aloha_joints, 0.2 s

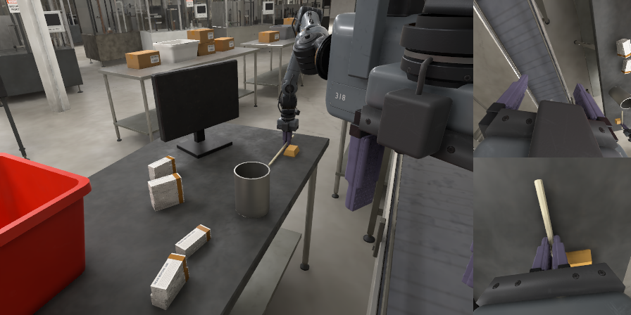R joints 63 133 -146 103 -13 6 20, -160 -595 20, -1 0 -100, -54 84 0, 10. L joints 142 -4 130 76 74 57 -150, 531 408 490, 0 0 -100, 0 -100 0, 94. Torso joints 560. Camera 753 513 658, -44 -78 -45, -86 50 -3
[2.470, -0.077, 2.267, 1.318, 1.291, 1.004, -2.625, 1.00, 1.101, 2.326, -2.557, 1.791, -0.227, 0.096, 0.355, 0.10, 0.560]

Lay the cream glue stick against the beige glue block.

[2.470, -0.076, 2.267, 1.318, 1.291, 1.004, -2.625, 1.00, 1.159, 2.355, -2.556, 1.775, -0.280, 0.087, 0.320, 0.00, 0.560]
